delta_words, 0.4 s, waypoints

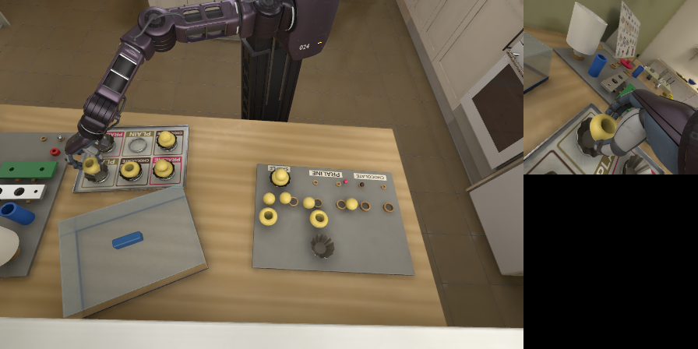R -456 695 398, -1 99 -15, -96 -5 -26, 41, tips 13 10 104, 20 64 105, 5 64 105, -8 35 49, -18 34 45. Base. Camera 770, 6 87 48, 100 -7 0

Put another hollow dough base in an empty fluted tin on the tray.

R down 2 tipaway 0 close 15t500504500i500500499m500496499r500499501l500501501 B500500500
